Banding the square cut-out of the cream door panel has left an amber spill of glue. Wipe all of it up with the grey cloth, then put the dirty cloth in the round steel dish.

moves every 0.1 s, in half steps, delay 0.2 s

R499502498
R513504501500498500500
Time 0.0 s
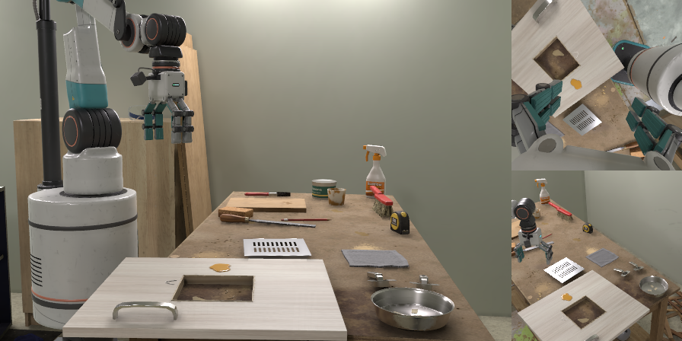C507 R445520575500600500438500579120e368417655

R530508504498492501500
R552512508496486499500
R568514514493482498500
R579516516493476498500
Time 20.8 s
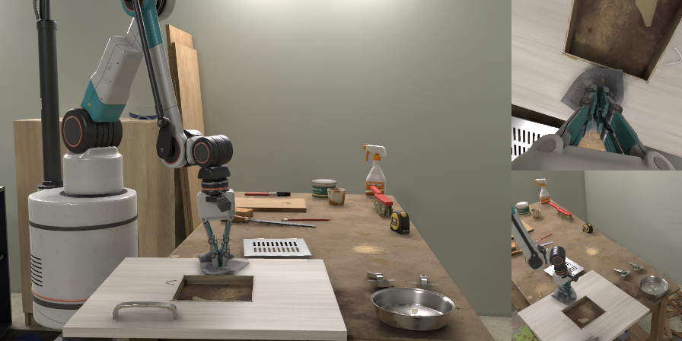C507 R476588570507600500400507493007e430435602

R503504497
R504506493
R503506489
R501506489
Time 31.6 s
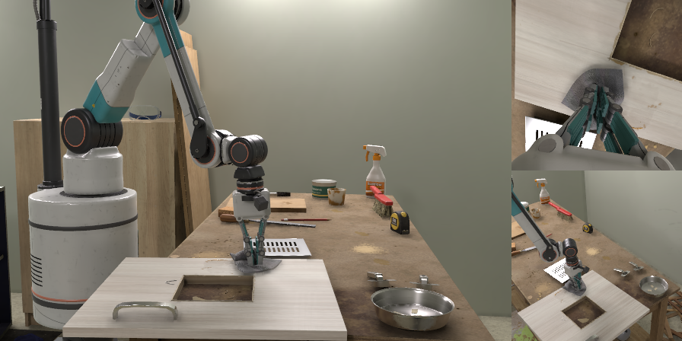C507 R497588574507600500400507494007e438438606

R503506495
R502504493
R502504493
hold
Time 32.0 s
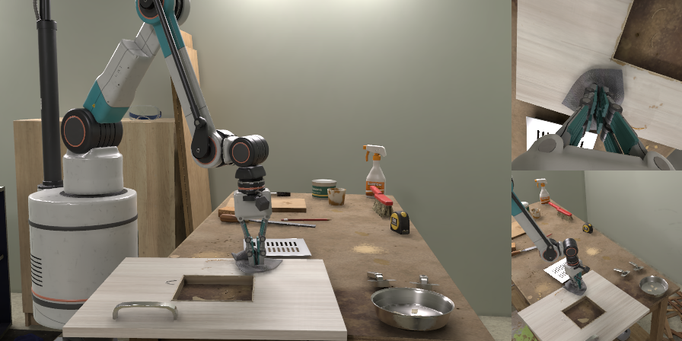C507 R497588573507600500400507494007e438438606

hold
hold
hold
hold
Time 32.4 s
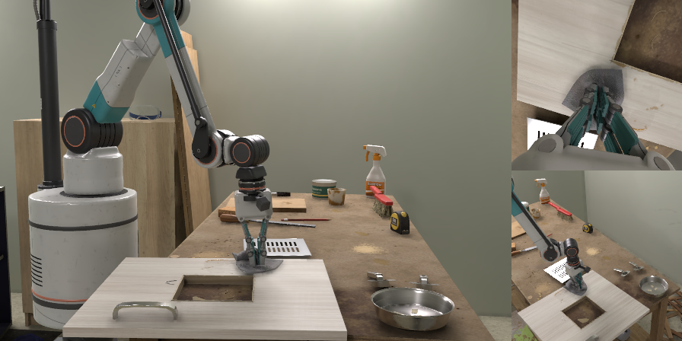C507 R498588573507600500400507494007e438439606

R499492498
R498478499
R496460499
R492446502
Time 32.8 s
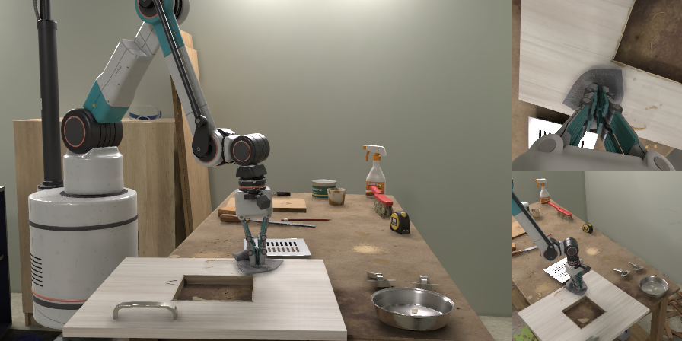C507 R498586573507600500400507494007e438438606

R485432506501500502500
R474424509499498504500
R451436520499498504500
R434456531500500506500
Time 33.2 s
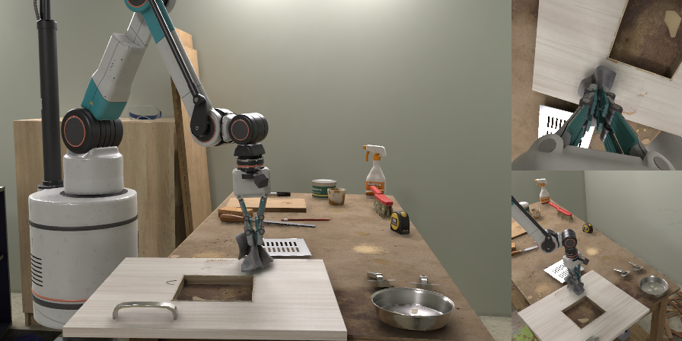C507 R496573574506600501400506494007e429431611

R430482532
R437502528501500504500
R450508520501500504500
R463510515
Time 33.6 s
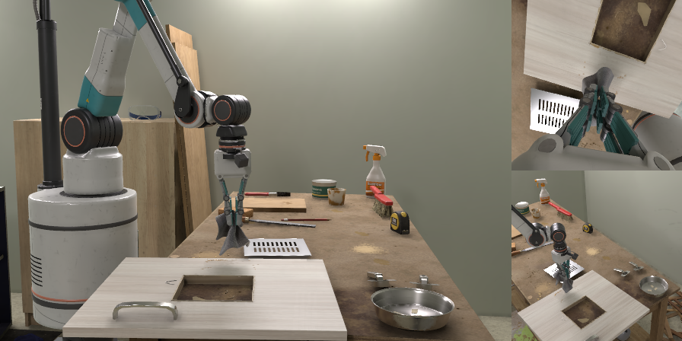C507 R482565580502600500400502494007e416423619

R479508508
R494504502501500502500
hold
hold
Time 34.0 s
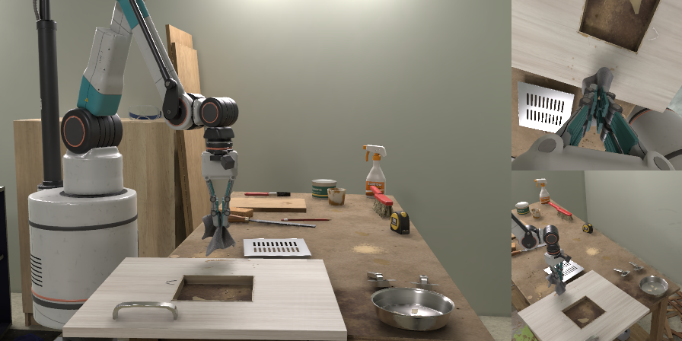C507 R475566583501600500400501494007e412421621

hold
hold
hold
R499504498
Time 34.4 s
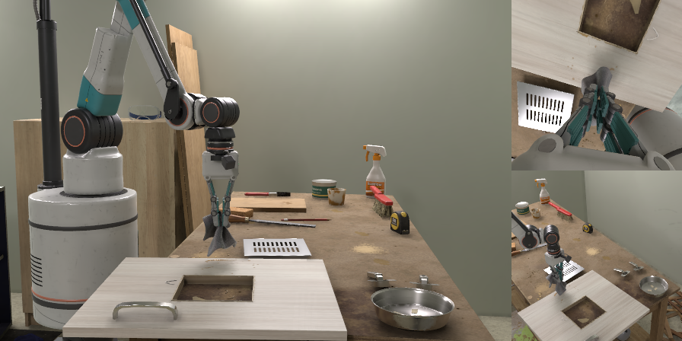C507 R476566583500600500400501493007e413421621

hold
hold
hold
hold
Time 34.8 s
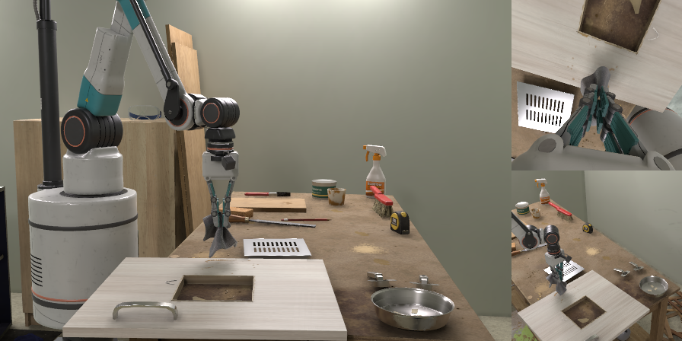C507 R476566583500600500400500493007e413421621

hold
hold
hold
hold
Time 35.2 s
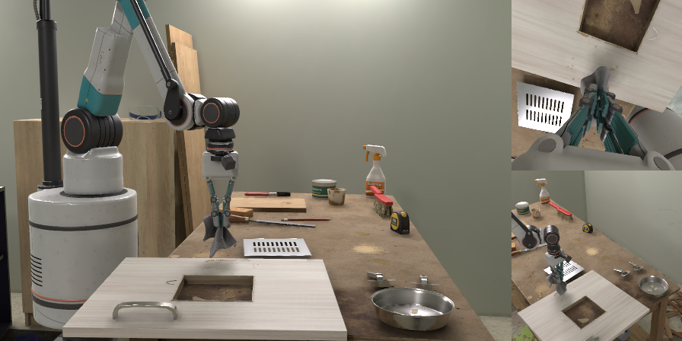C507 R476566583500600500400500493007e413421621

R493518498501500502500
R487536499
R487552499499500504500
R489560499500500506500
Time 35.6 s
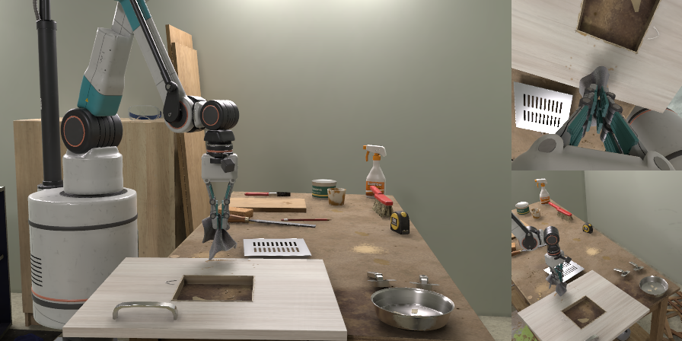C507 R475569583500600500400500493007e414422620

R493562498499500504500
R495556497
R496544499501500502500
R498532499
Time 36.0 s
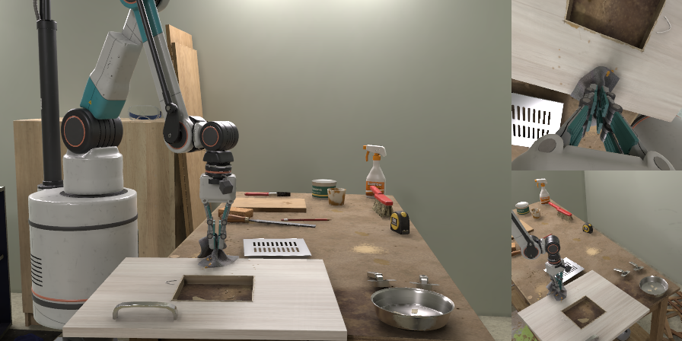C507 R473582583497600500400497493007e425428613

R499516498
hold
R498504501
hold
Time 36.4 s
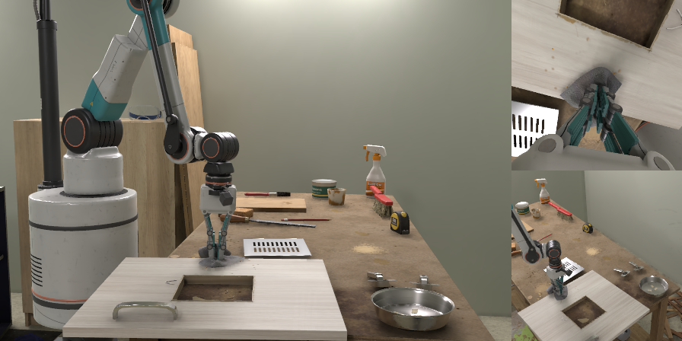C507 R473587583496600500400496493007e431433609

hold
R498504499
R494504500
R492504500
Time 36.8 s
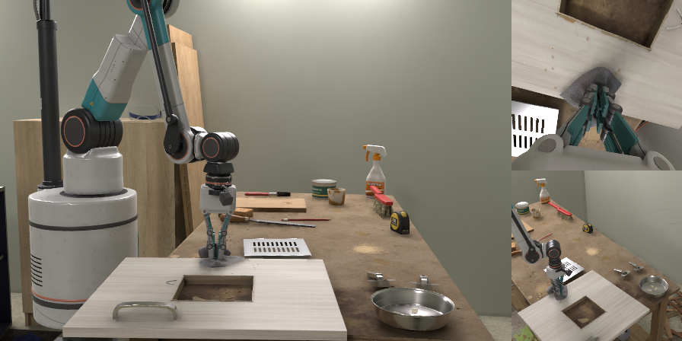C507 R473587583496600500400496493007e431433610

R487504499
R485504498
R484504496
R489504497
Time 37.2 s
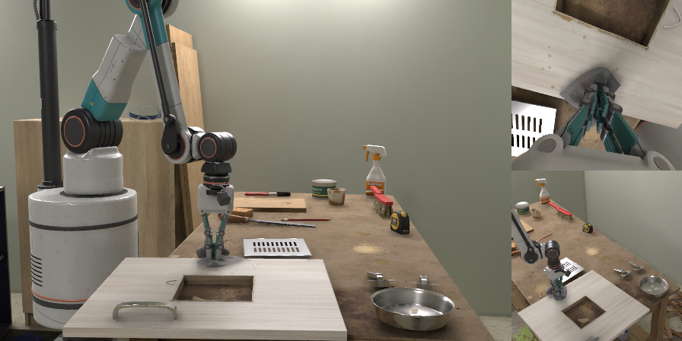C507 R471587583496600500400496493007e431432609

R495504497
R499504498
R506504498
R512504499
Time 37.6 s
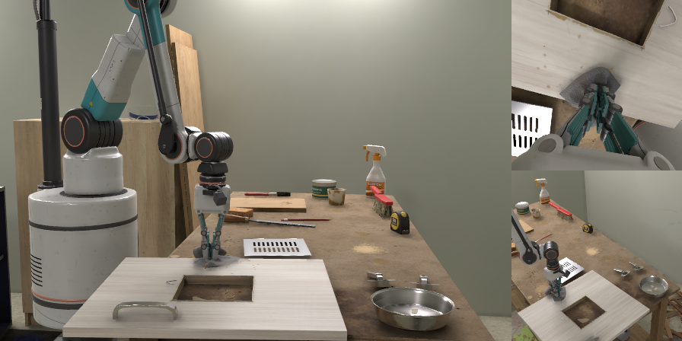C507 R469587583497600500400497493007e430432609

R516504500
R519504501
R517504502
R513504501
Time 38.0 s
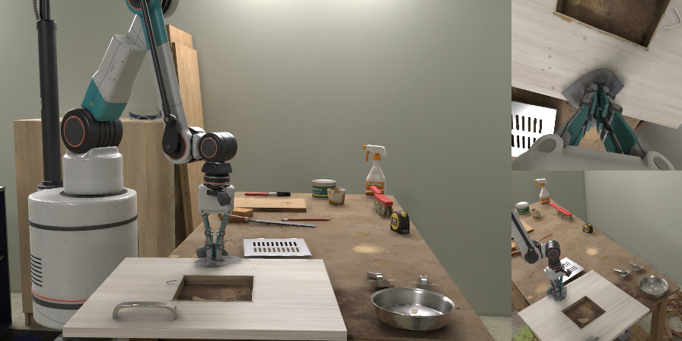C507 R472587583496600500400496493007e431432609

R506504500
R500504500
R496504499
R491504498
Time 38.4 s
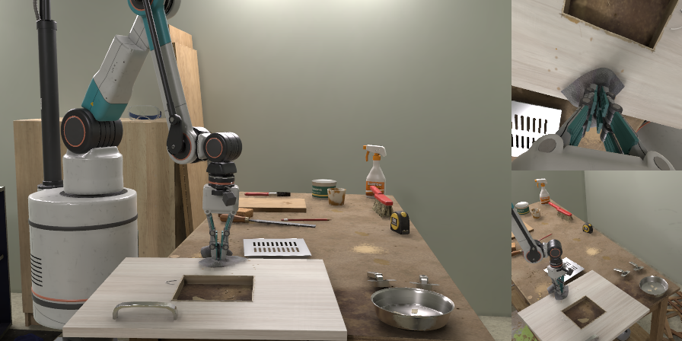C507 R474587583496600500400496493007e432433610

R487504497
R487504497
R489504499
R496504499
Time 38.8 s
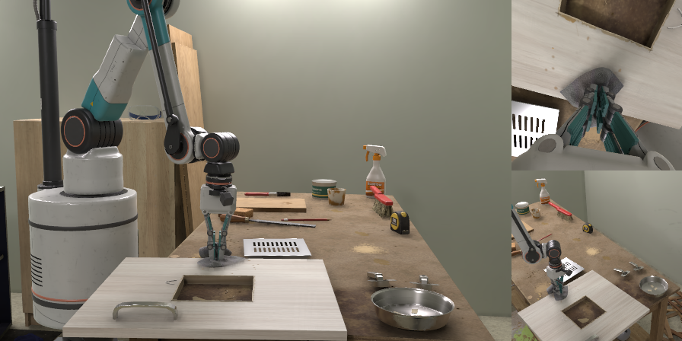C507 R473587583496600500400496493007e431433609

R502504499
R508504498
R514504498
R518504499
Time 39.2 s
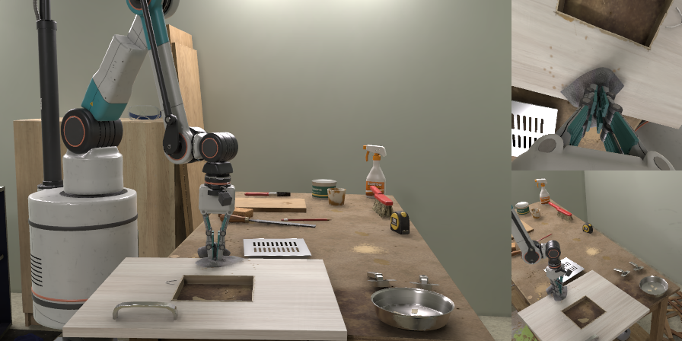C507 R473587583496600500400496493007e431433609

R520504499
R522504498
R522506498
R522506498
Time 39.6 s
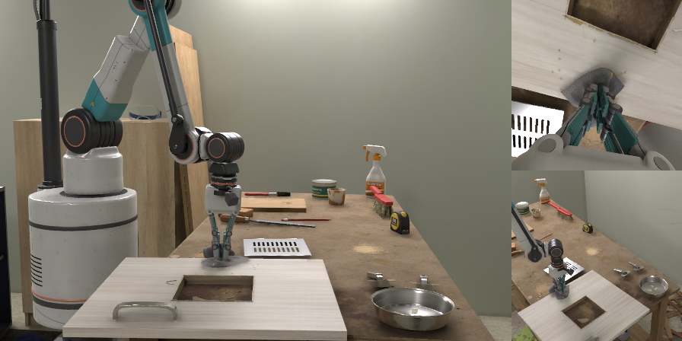C507 R476587583496600500400496493007e433433610

R522504498
R520504499
R518506497
R515504496
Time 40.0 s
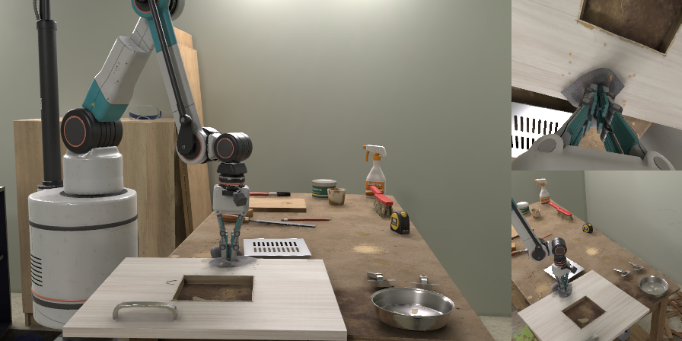C507 R481587583496600500400496493007e434434610

R515504496
R516506498
R516504498
R515504496
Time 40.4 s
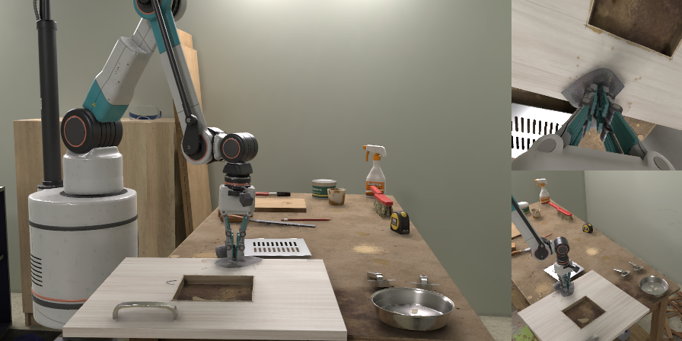C507 R485587582496600500400496493007e436435610

R515506496
R516504498
R518504497
R517506495
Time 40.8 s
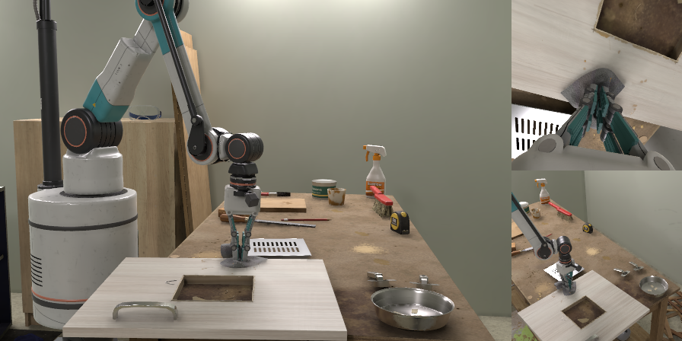C507 R488587582496600500400496493007e437436610

R519504493
R519504493
R517504493
R516504491
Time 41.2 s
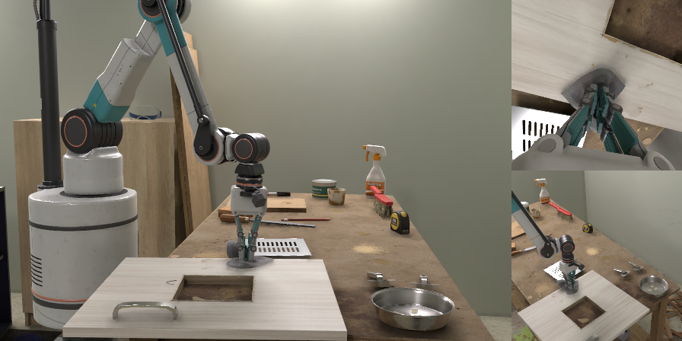C507 R492587581496600500400496493007e438437610

R516504489
R515504487
R513504486
R510504483
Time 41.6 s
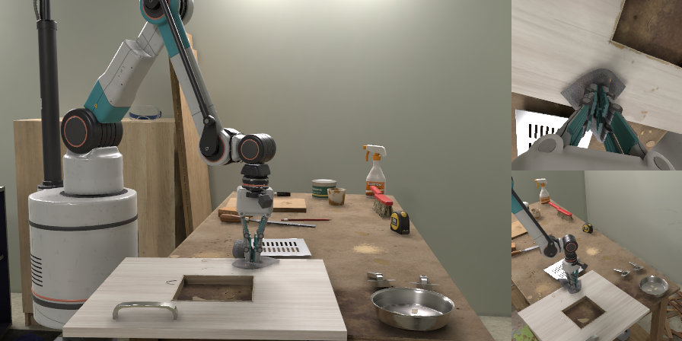C507 R495587580496600500400496493007e440438610

R507504481
R505504480
R500504479
R496504478
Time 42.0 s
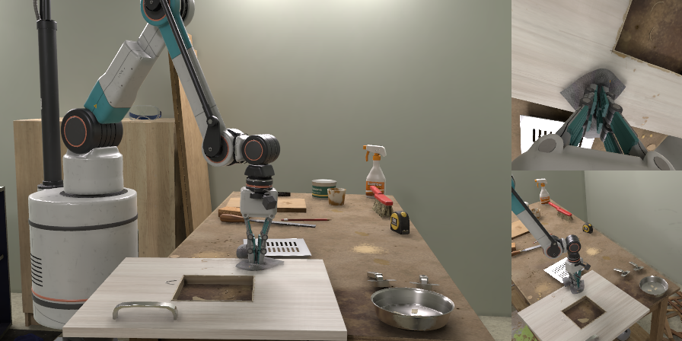C507 R497588576496600500400496493007e441439608

R492504477
R487504477
R483504478
R480504479
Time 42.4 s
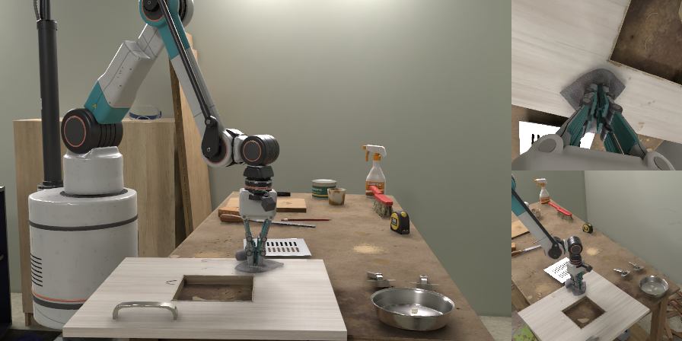C507 R496588572496600500400496493007e440440606

R476504480
R474504480
R472502483
R473502485
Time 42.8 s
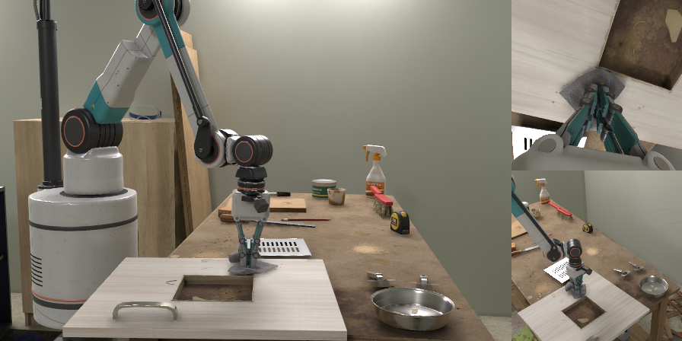C507 R493588568496600500400496493007e438439604

R474504489
R475504490
R473502493
R472502497
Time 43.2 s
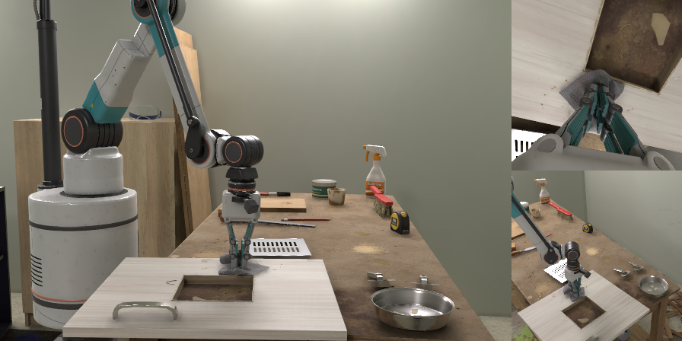C507 R487588565497600500400497493007e436439602

R474504503
R474504505
R475502507
R474502509
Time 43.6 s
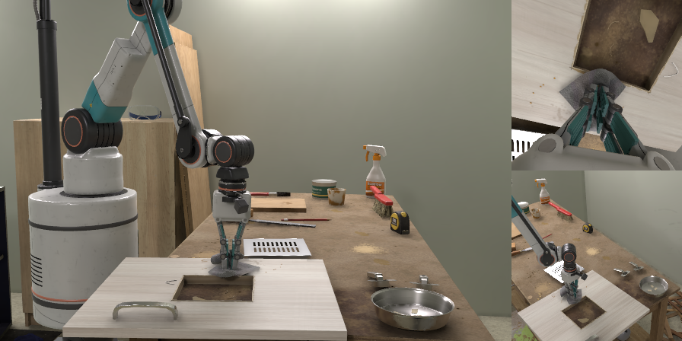C507 R481588565497600500400497493007e434437602

R472504512
R472504510
R474502509
R475502509
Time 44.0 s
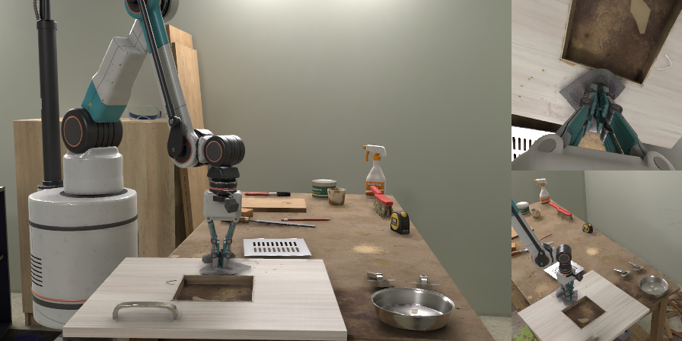C507 R476588567497600500400497493007e432436602

R475504507
R476504504
R478502504
R483502505
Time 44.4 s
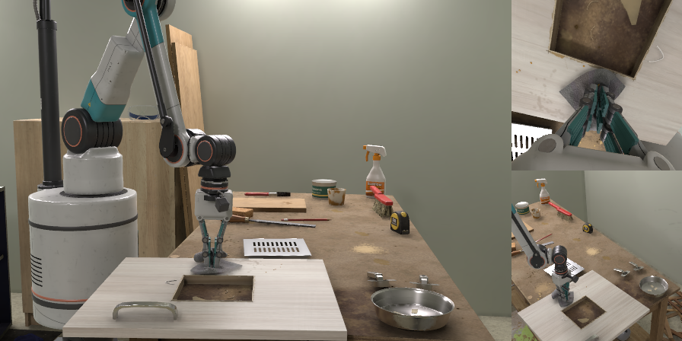C507 R471588569497600500400497493007e430435602

R488504503
R492504500
hold
hold
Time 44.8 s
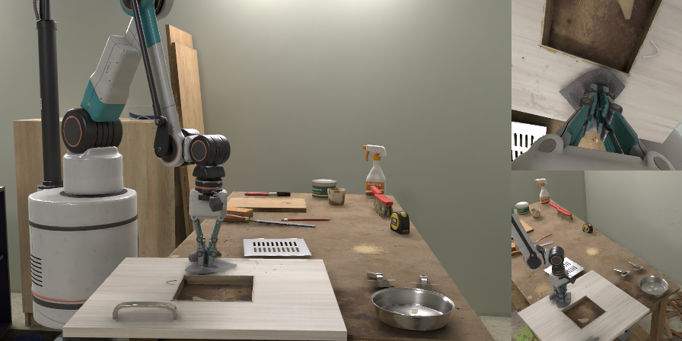C507 R468588570497600500400497493007e429434603

hold
hold
hold
hold
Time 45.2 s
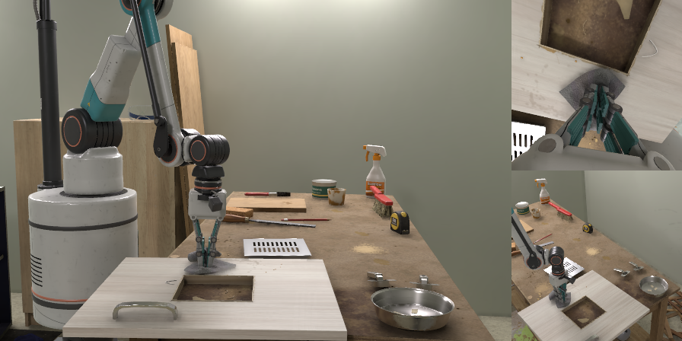C507 R468587570496600500400496493007e428434603

hold
hold
hold
hold
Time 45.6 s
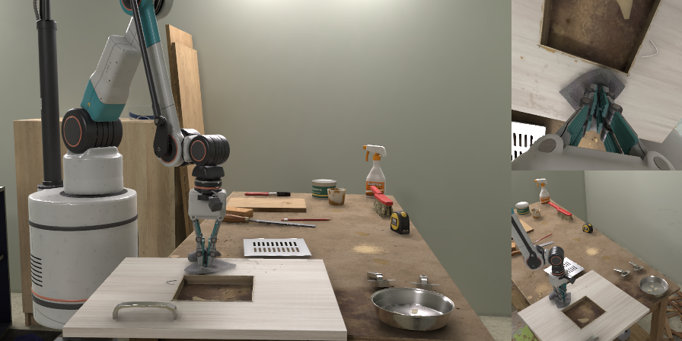C507 R468587570496600500400496493007e428434603

hold
hold
hold
hold
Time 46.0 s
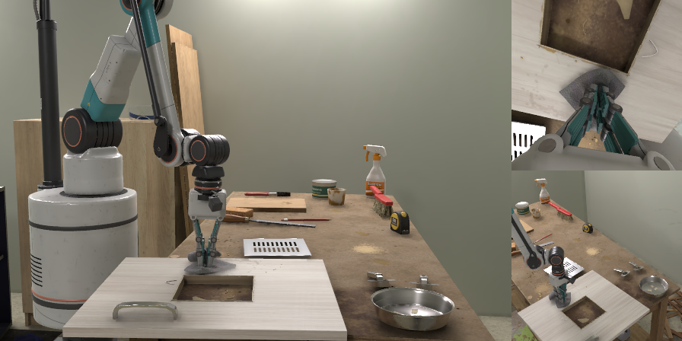C507 R468587570496600500400496493007e428434603

hold
hold
hold
hold
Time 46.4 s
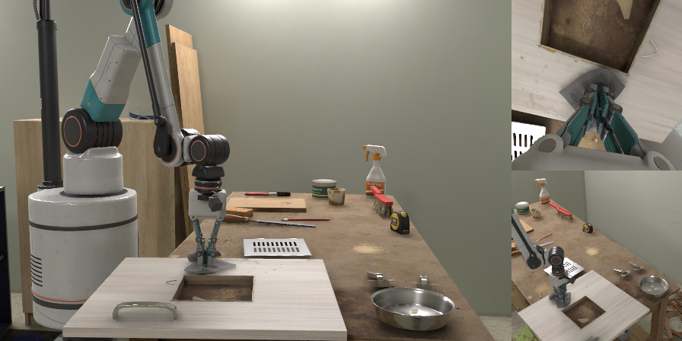C507 R468587570496600500400496493007e428434603

hold
hold
hold
hold
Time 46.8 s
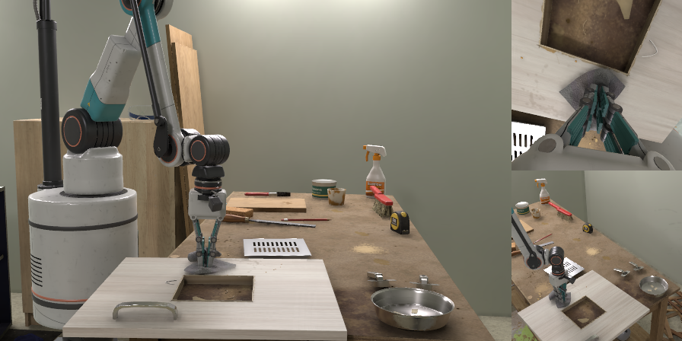C507 R468587570496600500400496493007e428434603

hold
hold
hold
hold
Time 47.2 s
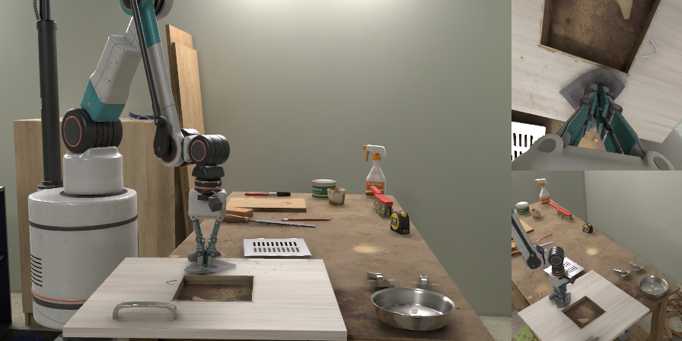C507 R468587570496600500400496493007e428434603

R499502498
R499490498
R500476500
R502458499
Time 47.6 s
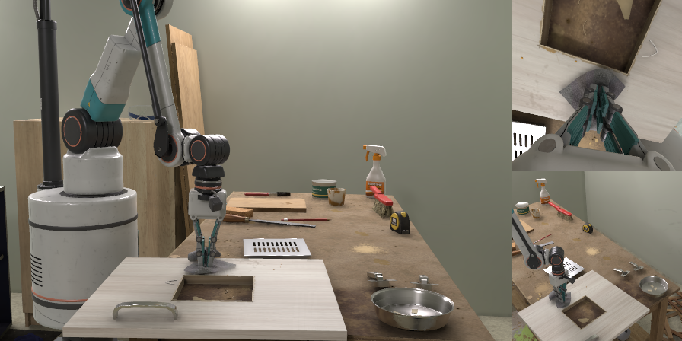C507 R468587570496600500400496493007e428434603

R508442500
R523432500499500496500
R541428499500500494500
R564440499500500492500
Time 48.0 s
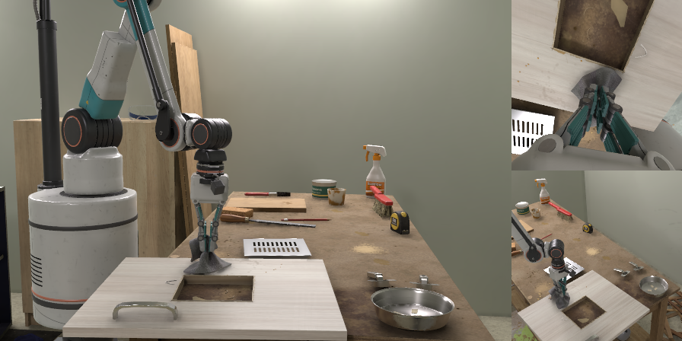C507 R470576570496600500400496493007e422428608

R586462497499500490500
R599484498501500487500
R599498498501500487500
R587504499499500490500
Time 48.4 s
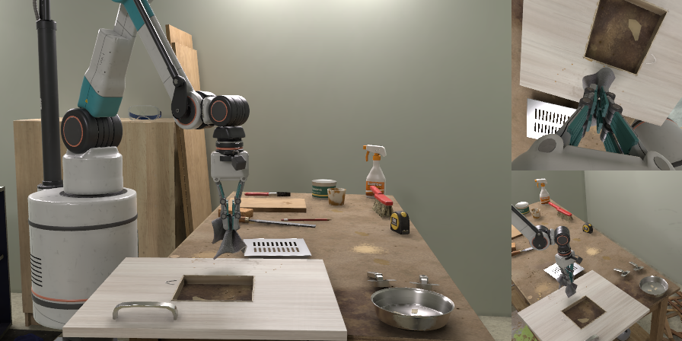C507 R485565570502600500400502493007e417424615

R574508498500500492500
R558508499500500492500
R541506499
R520504499
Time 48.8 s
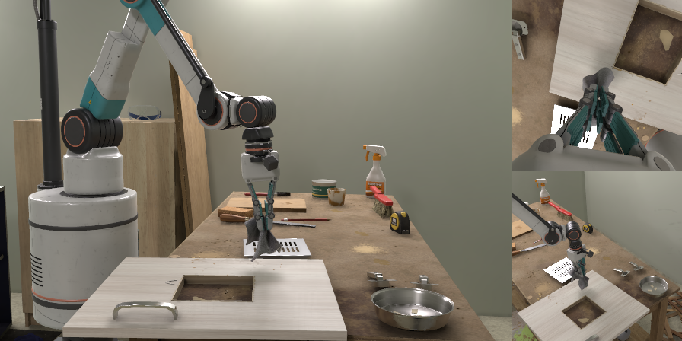C507 R502565569508600500401508494007e425428614

R506502498
hold
R498502501501500498500
R498502501
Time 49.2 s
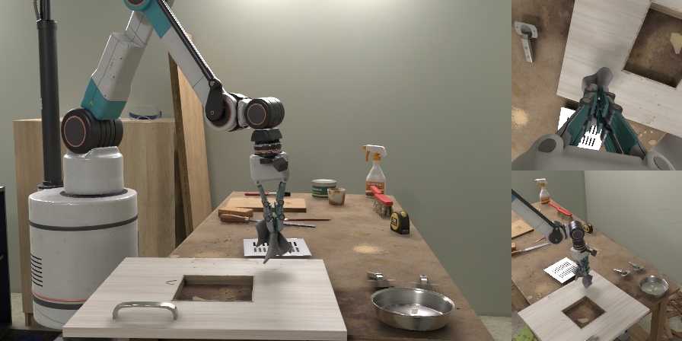C507 R508566569510600500401510493007e428430613

hold
hold
hold
hold
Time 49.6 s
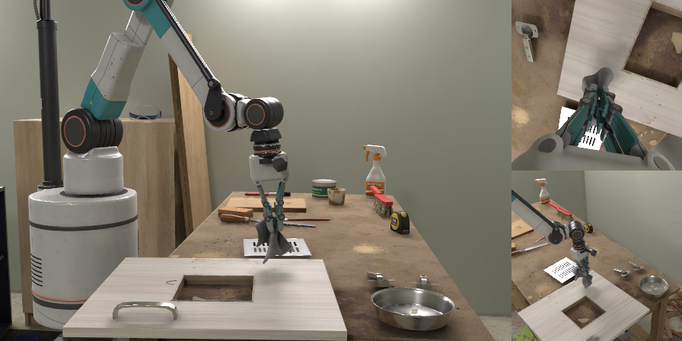C507 R508566569511599500401511493007e427430613

hold
hold
hold
hold
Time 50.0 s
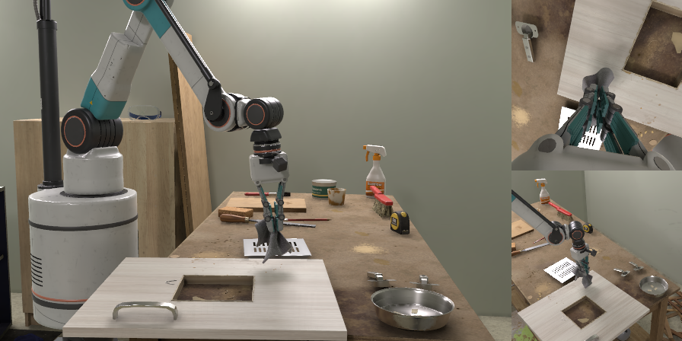C507 R508566569511599500401511493007e427430613

hold
R500518500
R501538502
R503552503
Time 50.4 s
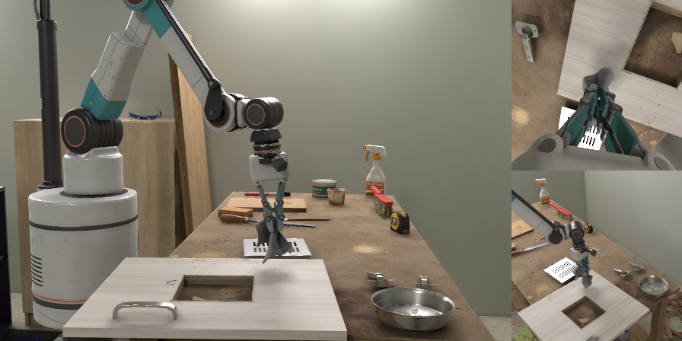C507 R508566570511599500401511493007e427430613

R501560502
R498562501
R498556501
R498544501
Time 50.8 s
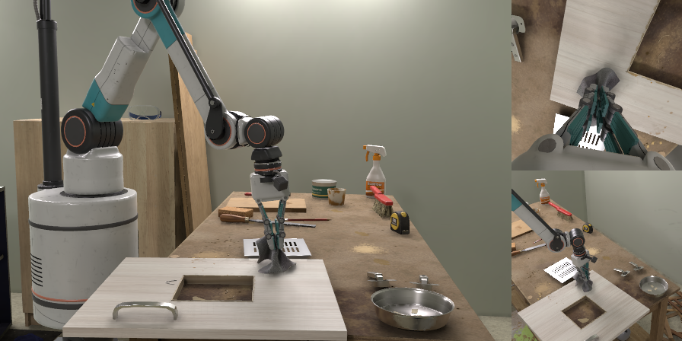C507 R508578570511599500401511493007e434435609

R498530501
R498516499
hold
hold
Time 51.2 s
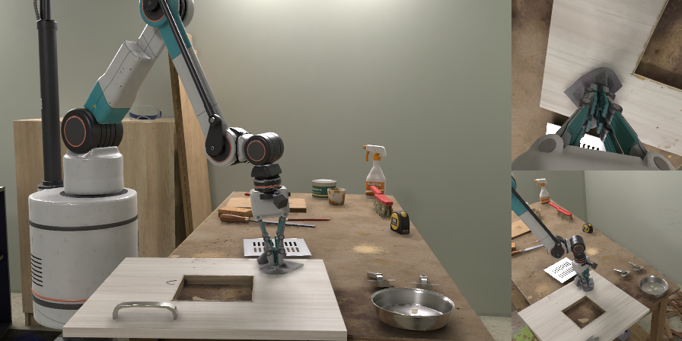C507 R508586570511599500401511493007e440440606

hold
R501504502498500501500
R501504504
R500504506
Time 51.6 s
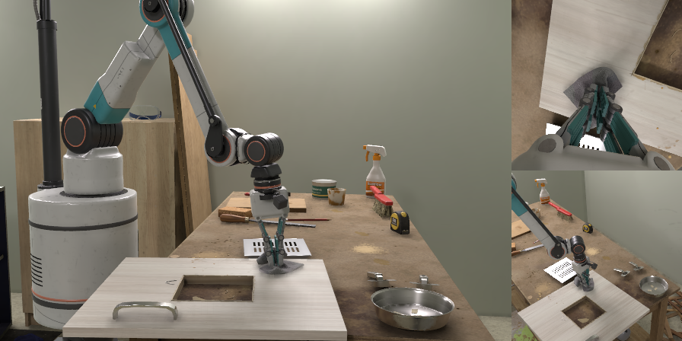C507 R508587570511599500401511493007e440440605

R495504505
R492504500
R490504492
R494504485
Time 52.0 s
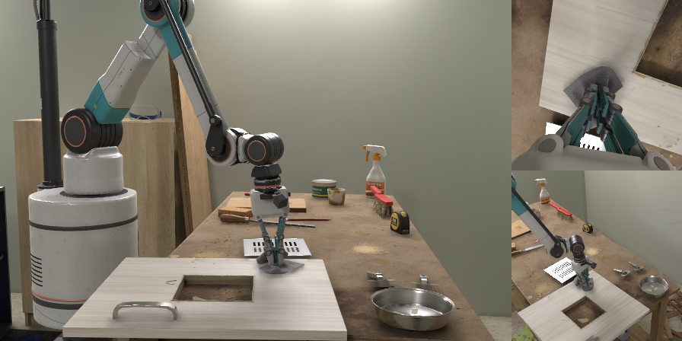C507 R508587571511599499401510493007e441440606

R499504480
R506504484501502502500
R512504492
R513504503500500500500
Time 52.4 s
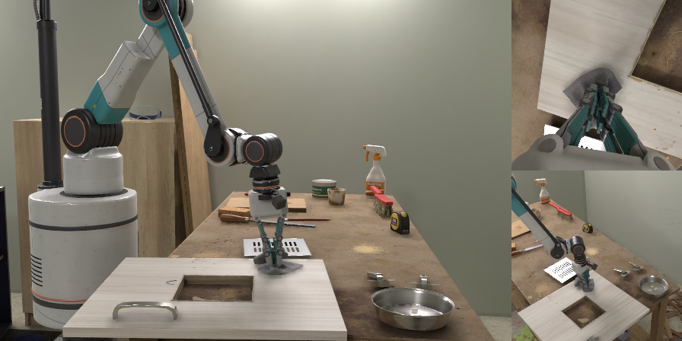C507 R507587569511599499401511493007e440440605

R510504514
R503502520
R495504520
R487504514
